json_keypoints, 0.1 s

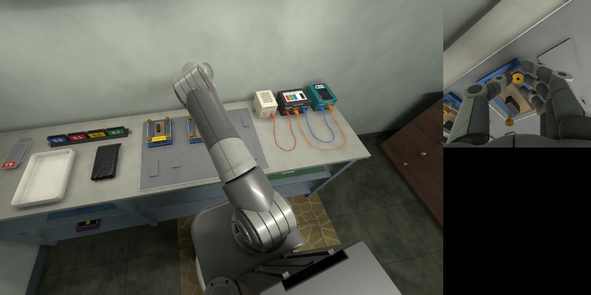R 753 -65 71, 0 0 -100, -72 -69 0, 21, tips 0 -21 176, 30 16 177, 0 23 179, -30 16 177. Camera 5 131 894, 50 -20 -84, -36 -93 0
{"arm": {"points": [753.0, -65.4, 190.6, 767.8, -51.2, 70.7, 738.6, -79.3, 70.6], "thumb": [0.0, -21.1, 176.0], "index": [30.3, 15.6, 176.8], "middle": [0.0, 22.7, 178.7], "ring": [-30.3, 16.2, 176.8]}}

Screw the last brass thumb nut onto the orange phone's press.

{"arm": {"points": [752.5, -66.2, 190.9, 765.2, -62.0, 71.0, 740.3, -70.3, 70.9], "thumb": [0.0, -19.2, 175.5], "middle": [0.0, 20.1, 178.2], "ring": [-30.3, 16.9, 176.9]}}
